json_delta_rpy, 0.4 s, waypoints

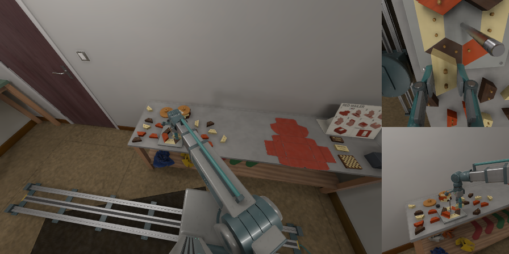R 541 352 85, 0 -1 -100, 100 -5 0, 32. Base. Camera 28 180 899, 60 8 -80, 14 -99 0

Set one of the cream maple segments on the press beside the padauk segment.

{"arm": {"position": {"x": -18.3, "y": 60.1, "z": -12.0}, "rotation": {"roll": 0.4, "pitch": 0.0, "yaw": 2.6}, "grip": 0.00}}
